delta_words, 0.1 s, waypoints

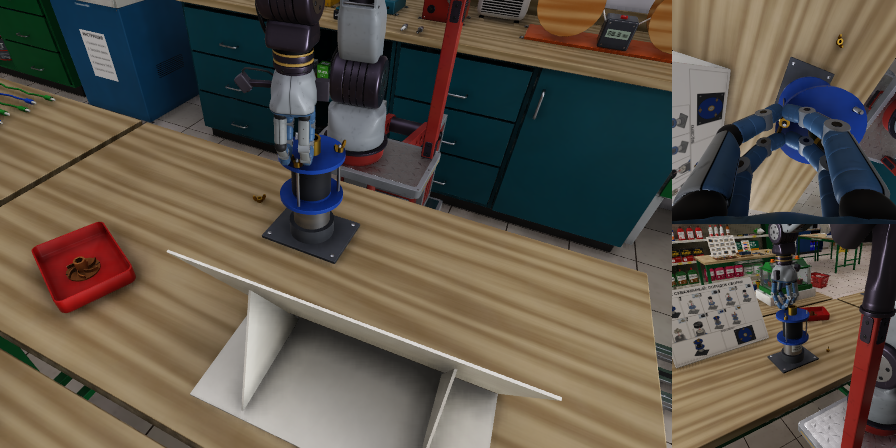R -55 391 617, 0 100 0, 7 0 100, 0, tips 19 -7 147, 18 5 145, -18 7 146, -18 -5 145. Base. Camera 611, 2 66 75, 100 -3 0

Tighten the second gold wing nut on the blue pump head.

R up 20 ccw 1t500503499i500499500m500498499r500500499 B500500501
